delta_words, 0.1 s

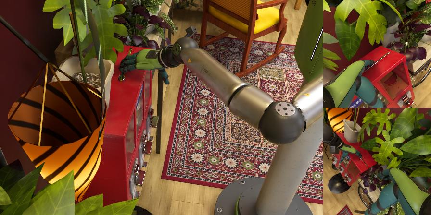R 124 481 1119, 0 100 0, -98 0 -20, 96, tips 15 -12 123, 21 106 124, 4 106 125, -13 107 122, -28 104 102. L -26 693 911, -10 95 28, 90 21 -37, 96, tips 14 24 118, 24 -126 114, 4 -132 118, -15 -127 112, -33 -115 95. Camera 1739, 2 68 73, 100 -3 0

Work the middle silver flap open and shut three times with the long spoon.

L right 0 tipaway 0t500493503i499506504m500515504r501511504l502504504
